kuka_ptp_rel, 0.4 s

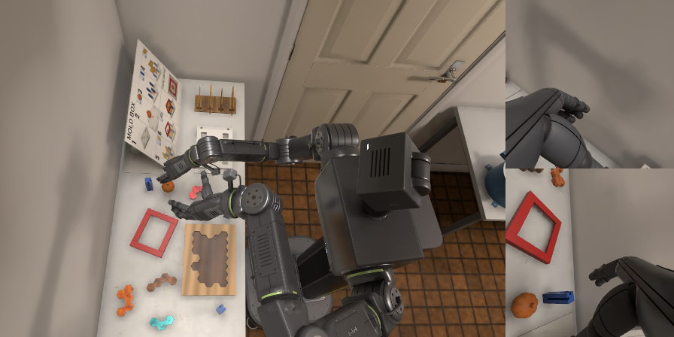R joints 5 21 2 110 20 -69 -36, 521 -309 174, 25 -38 -89, 84 54 0, 81, tips 13 -11 103, 20 89 104, 6 90 105, -9 34 56, -18 33 50. L joints 128 20 -97 115 -109 69 -10, 478 -92 569, 36 -78 -52, -77 -56 31, 81, tips 13 10 103, 18 -89 104, 3 -90 105, -11 -90 102, -24 -88 86. Torso joints 919. Base. Camera 487 236 1432, -17 -39 -91, -98 14 13

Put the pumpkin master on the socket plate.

R: PTP_REL {A1 1.42, A2 -1.49, A3 -2.07, A4 -10.79, A5 -0.87, A6 9.31, A7 -2.25}
R: GRIP(74.5)
R: SET_thumb({thumb_x 0.3, thumb_y 7.4, thumb_z 1.7})
R: SET_index({index_x 0.4, index_y -7.2, index_z 0.9})
R: SET_middle({middle_x 0.0, middle_y -5.0, middle_z 0.0})
L: PTP_REL {A1 -0.02, A2 -0.01, A3 -0.02, A4 -0.05, A5 -0.01, A6 -0.03, A7 -0.04}
